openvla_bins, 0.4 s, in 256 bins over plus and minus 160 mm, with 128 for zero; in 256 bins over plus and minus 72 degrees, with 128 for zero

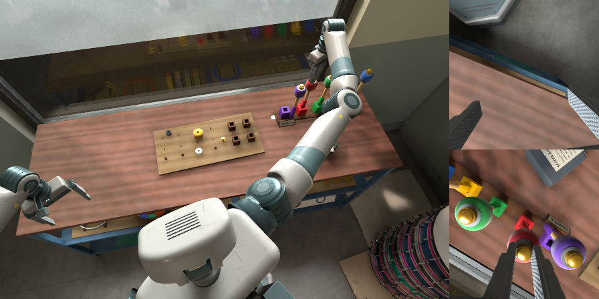R 416 -332 1224, 1 49 87, -81 52 -29, 22. L -560 216 946, 1 49 87, -74 59 -32, 128. Base. Camera 1176, -1 -49 -87

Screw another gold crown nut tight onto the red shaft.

128 128 128 128 137 144 74 128 128 128 128 128 128 255 128 128 128
